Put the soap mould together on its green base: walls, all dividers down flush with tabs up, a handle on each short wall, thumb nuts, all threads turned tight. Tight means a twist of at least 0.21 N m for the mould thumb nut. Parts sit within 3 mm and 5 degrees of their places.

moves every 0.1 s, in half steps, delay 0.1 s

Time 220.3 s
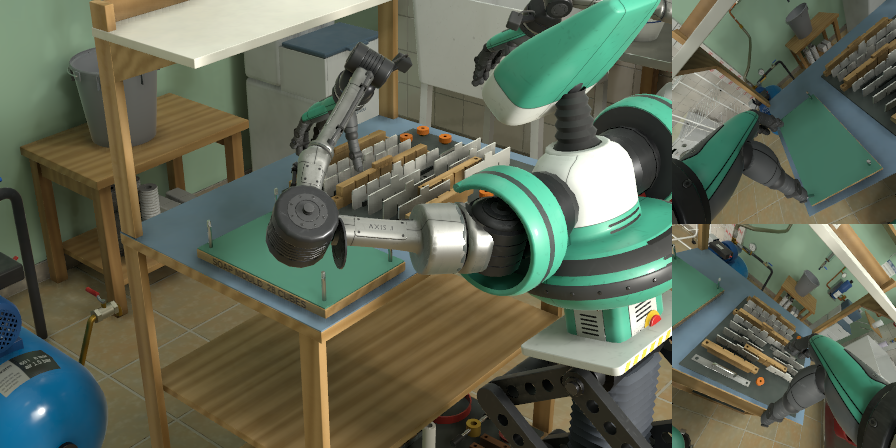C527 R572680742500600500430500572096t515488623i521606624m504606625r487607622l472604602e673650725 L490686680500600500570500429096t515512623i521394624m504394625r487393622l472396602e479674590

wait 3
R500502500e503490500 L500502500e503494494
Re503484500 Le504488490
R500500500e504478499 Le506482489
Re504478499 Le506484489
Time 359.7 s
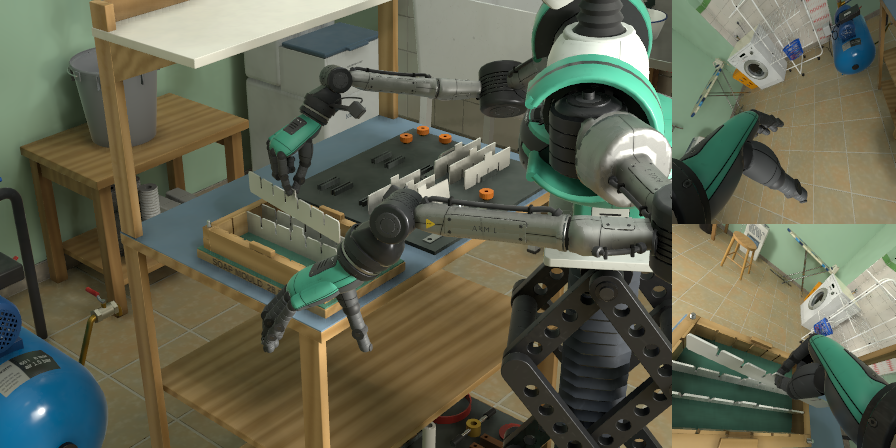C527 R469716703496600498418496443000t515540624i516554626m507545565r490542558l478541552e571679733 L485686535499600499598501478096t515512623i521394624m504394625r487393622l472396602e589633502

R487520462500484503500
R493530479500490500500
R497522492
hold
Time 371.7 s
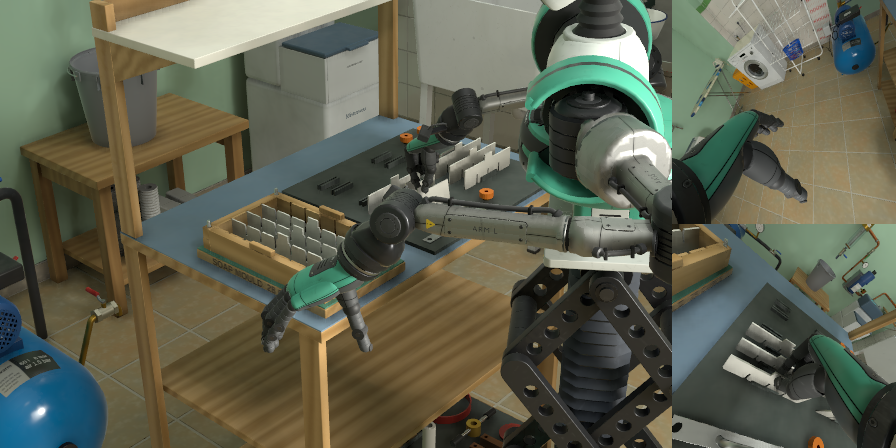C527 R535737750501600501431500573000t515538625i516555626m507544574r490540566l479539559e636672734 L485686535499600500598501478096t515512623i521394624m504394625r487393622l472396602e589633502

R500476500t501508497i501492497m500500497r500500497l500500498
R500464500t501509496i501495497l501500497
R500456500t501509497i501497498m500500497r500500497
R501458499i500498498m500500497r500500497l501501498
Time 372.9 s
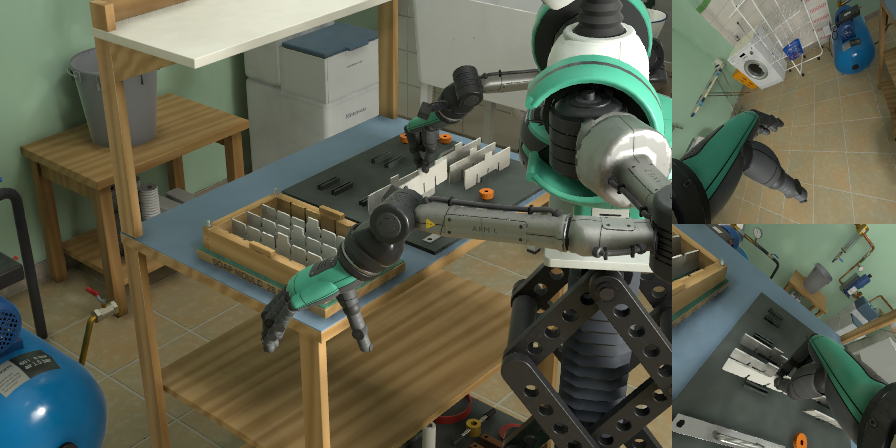C527 R535725750501600501432500573000t515538625i517551625m507544565r490541558l479540553e637669735 L485686535499600500598501478096t515512623i521394624m504394625r487393622l472396602e589633502

R491446489
R480446477
R466464460e459488533
R455484449500502500500e441482543
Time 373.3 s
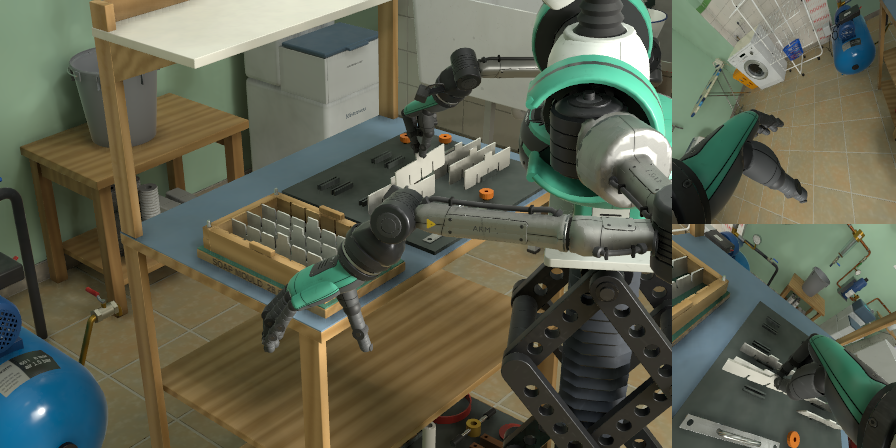C527 R532715746501600501432500573000t515538625i517551625m507544565r490542558l478541552e635668737 L485686535499600500598501478096t515512623i521394624m504394625r487393622l472396602e589633502

R445494439500502503500e425480547
R443498435500502503500e415486540
R443500435501502501500e414520519
R439498434501502501500e414562487
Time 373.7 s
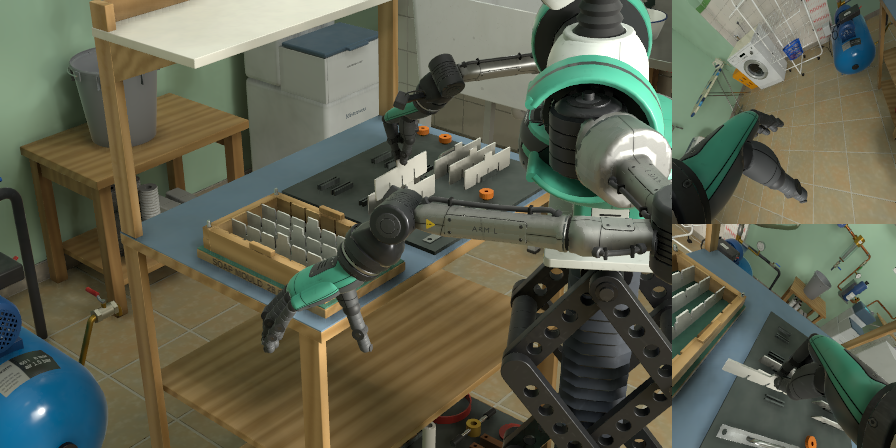C527 R521714734500600502433498574000t515538625i517551625m507544565r490542558l478541552e620665746 L485686535499600499598500478096t515512623i521394624m504394625r487393622l472396602e589633502

R435500427500502503500
R429498418
R425500414500502503500
R423500413t502510497i500499499r499501499
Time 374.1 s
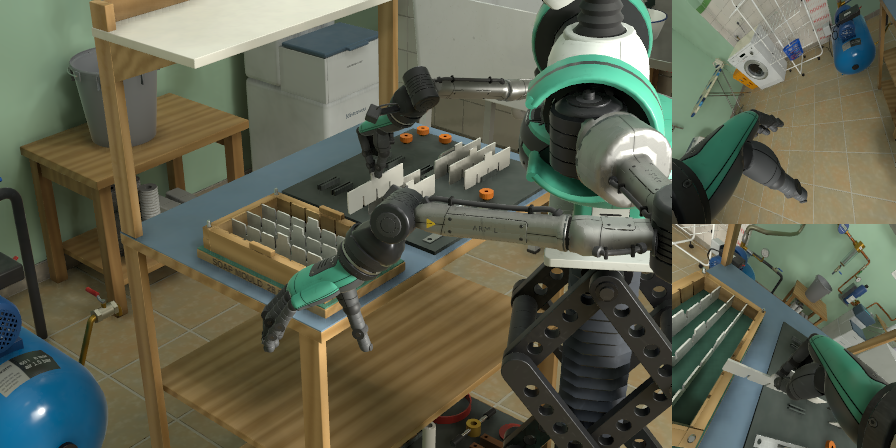C527 R507714718499600503434497575000t515538625i517551625m507544565r490542558l478541552e602680740 L485686535499600499598501478096t515512623i521394624m504394625r487393622l472396602e589633502

R423498413503502503500
R425498414
R429500418501502504500
R442502431
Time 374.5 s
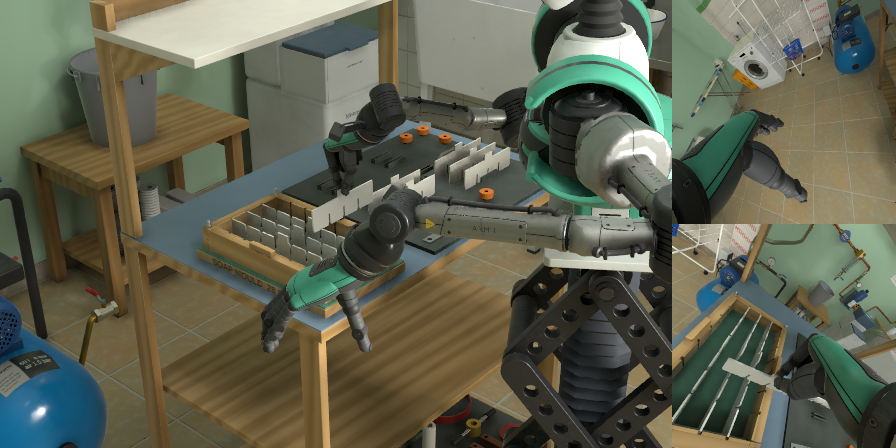C527 R491714700498600504435495576000t515538625i517551625m507544565r490542557l478541552e580690726 L485686535499600499598501478096t515512623i521394624m504394625r487393622l472396602e589633502

R455508446
R473522468
R486530483
R494522494
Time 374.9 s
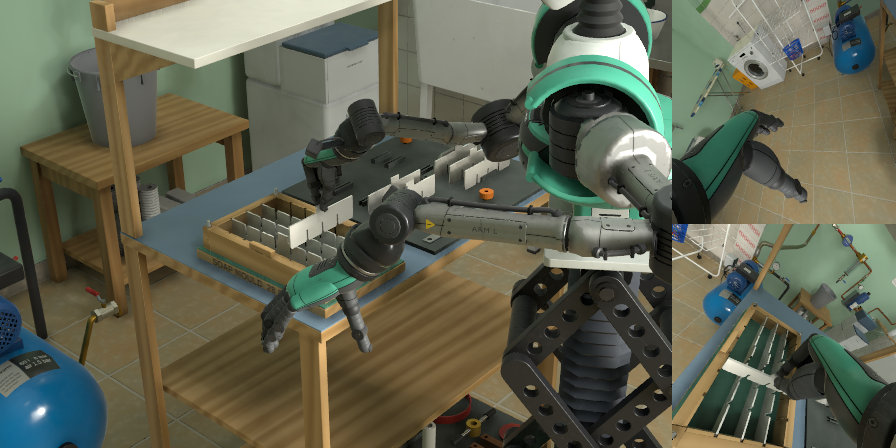C527 R483717691497600505436494576000t515538625i517551625m507544565r490542557l478541552e569692716 L485687535499600500598501478096t515512623i521394624m504394625r487393622l472396602e589633502

hold
hold
hold
hold
R500500500500502500500
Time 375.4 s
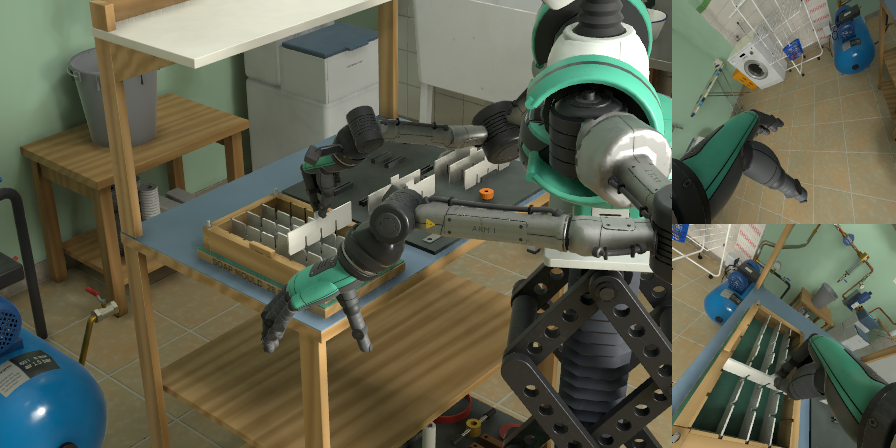C527 R483719690496600505436494576000t515538625i517551625m507544565r490542557l478541552e570693715 L485686535499600500598501478096t515512623i521394624m504394625r487393622l472396602e589633502

hold
hold
hold
R501506501501500501500
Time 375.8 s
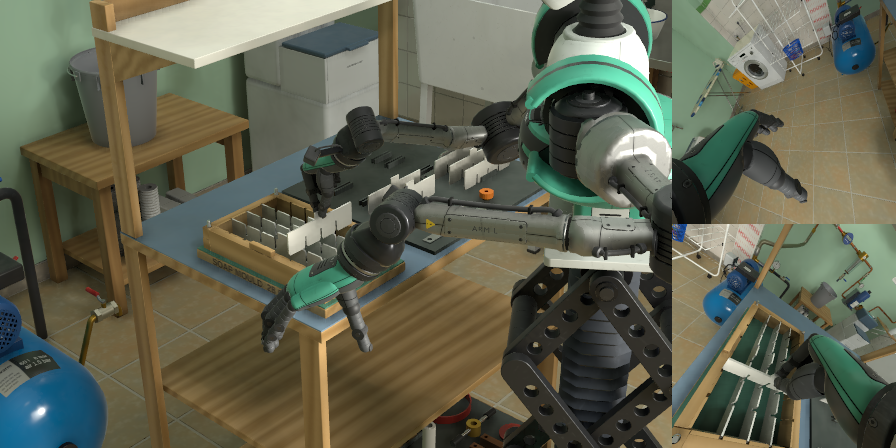C527 R482719690496600505436494577000t515538625i517551625m507544565r490542557l478541552e569693715 L485686535499600500598501478096t515512623i521394624m504394625r487393622l472396602e589633502

R503512503
R501514501
R500510500
R500510500
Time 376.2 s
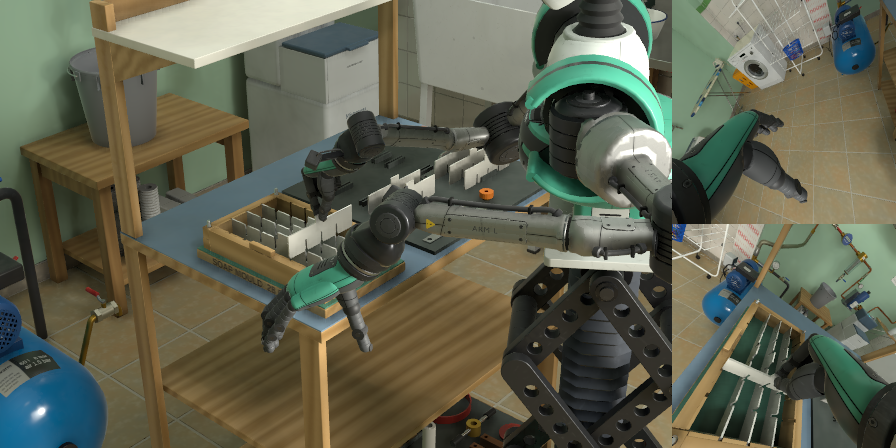C527 R483721690495600505436493577000t515538625i517551625m507544565r490542557l478541552e570693715 L485686535499600500598501478096t515512623i521394624m504394625r487393622l472396602e589633502

R500510500
R500510500
R500508500
R500508500
